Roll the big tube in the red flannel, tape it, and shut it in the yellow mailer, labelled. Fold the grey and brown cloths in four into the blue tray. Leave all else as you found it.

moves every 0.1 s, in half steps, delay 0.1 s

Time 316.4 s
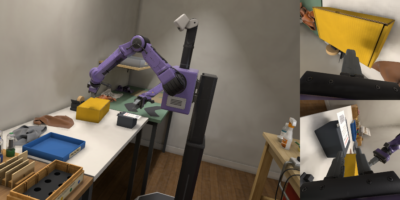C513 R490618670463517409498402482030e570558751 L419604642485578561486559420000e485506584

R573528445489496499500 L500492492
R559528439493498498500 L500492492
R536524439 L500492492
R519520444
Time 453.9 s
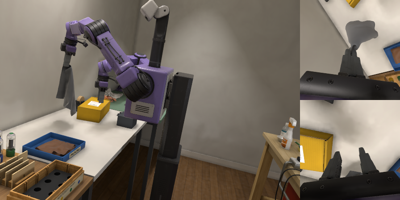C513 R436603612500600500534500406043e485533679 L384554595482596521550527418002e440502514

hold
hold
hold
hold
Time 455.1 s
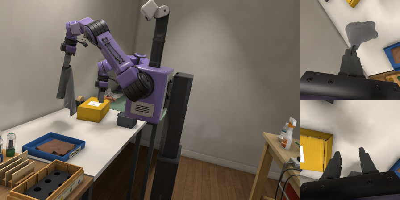C513 R436603612500600500534500406043e485533679 L384554595482596521550527418002e440502514

hold
hold
hold
hold
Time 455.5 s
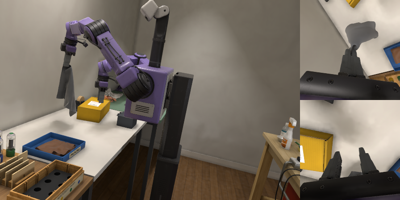C513 R436603612500600500534500406043e485533679 L384554595482596521550527418002e440502514

hold
hold
hold
hold
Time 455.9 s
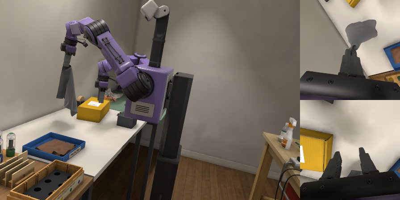C513 R436603612500600500534500406043e485533679 L384554595482596521550527418002e440502514

hold
hold
hold
hold
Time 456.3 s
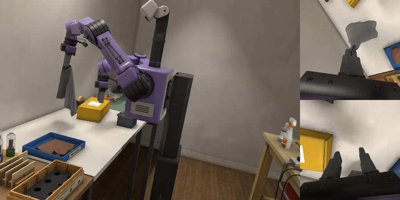C513 R436603612500600500534500406043e485533679 L384554595482596521550527418002e440502514

hold
hold
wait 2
L499498496498508501500
L498496492497516503500
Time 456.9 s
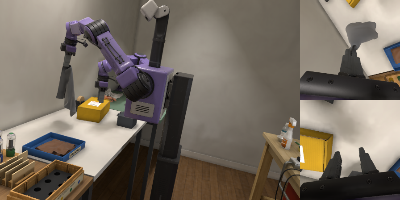C513 R436603612500600500534500406043e485533679 L384554595482596521550527418002e440502514

L498492486493528504500
L497490482492538507500
L498488478490546507500
L498488478488548508500
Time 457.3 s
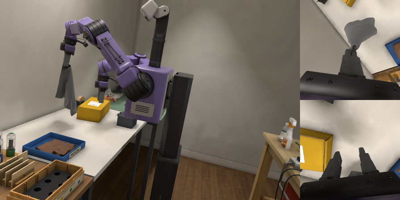C513 R436603612500600500534500406043e485533679 L384553593483596521540526412002e440502512

L498488478488550508500
L496488478488550508500
L496486478488550508500e487510483
L495486476488550508500
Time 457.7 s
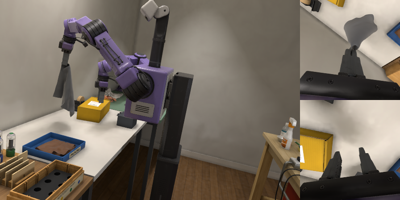C513 R436603612500600500534500406043e485533679 L383551590484597519511521403002e438503509

L497488476488550508500
L495488476488550508500
L498488478488550508500
L496488478486550508500
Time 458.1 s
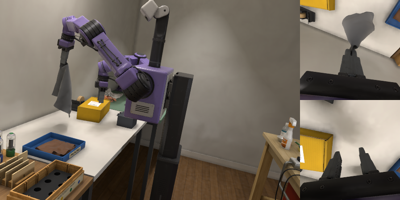C513 R436603612500600500534500406043e485533679 L382549586485597517488515402002e437503507

L496486478486550508500
L495486476488550508500
L495488476488550508500e489510483
L498490478490550507500
